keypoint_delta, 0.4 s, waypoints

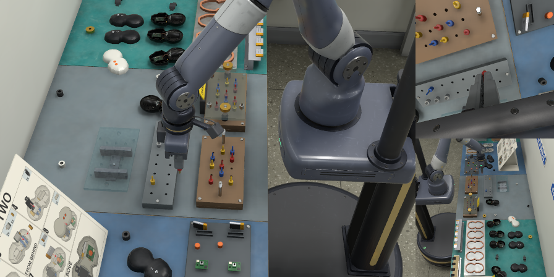R -61 986 826, -2 100 0, -7 0 -100, 2. Base. Camera 1902, 0 74 67, 100 0 0

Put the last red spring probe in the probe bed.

R601507527502500495502500504 B500500500
